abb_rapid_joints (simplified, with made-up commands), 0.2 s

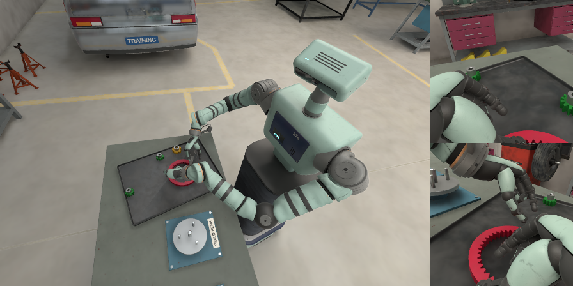R joints 5 44 -6 123 85 -71 51, 401 -195 73, -11 63 -77, 99 16 0, 19, tips 13 18 105, 13 61 106, 5 36 63. L joints 58 5 -50 74 42 -59 93, 528 -183 76, -6 -64 -77, -100 9 0, 18, tips 13 -18 104, 13 -61 105, 5 -37 62. Torso joints 279. Base. Camera 626 301 878, -34 -53 -77, -89 46 8
T_ROB_R: MoveAbsJ [5.0,44.0,-5.9,122.8,85.3,-70.7,51.0], v10, fine, tool0;
T_ROB_R: g_MoveTo 18.6;
T_ROB_R: Set_thumb [12.6,17.6,104.8];
T_ROB_R: Set_index [13.2,61.1,105.6];
T_ROB_R: Set_middle [5.0,36.4,62.5];
T_ROB_L: MoveAbsJ [58.2,4.8,-50.3,73.7,42.0,-58.7,92.9], v10, fine, tool0;
T_ROB_L: g_MoveTo 18.5;
T_ROB_L: Set_thumb [12.7,-17.7,104.3];
T_ROB_L: Set_index [12.6,-61.0,105.3];
T_ROB_L: Set_middle [5.2,-36.6,62.1];
Set_torso [279.5];
Set_base [0.0,0.0,0.0];

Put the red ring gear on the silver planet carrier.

T_ROB_R: MoveAbsJ [4.9,43.3,-6.4,121.7,84.8,-70.0,49.7], v30, fine, tool0;
T_ROB_R: g_MoveTo 18.4;
T_ROB_R: Set_thumb [12.6,18.2,104.7];
T_ROB_R: Set_index [13.2,61.4,105.6];
T_ROB_R: Set_middle [5.0,36.4,62.1];
T_ROB_L: MoveAbsJ [58.0,4.5,-50.6,72.1,41.6,-56.9,91.9], v40, fine, tool0;
T_ROB_L: g_MoveTo 18.6;
T_ROB_L: Set_thumb [13.0,-18.1,104.4];
T_ROB_L: Set_index [12.8,-61.1,105.4];
T_ROB_L: Set_middle [5.1,-36.6,61.6];
Set_base [0.2,0.2,0.0];
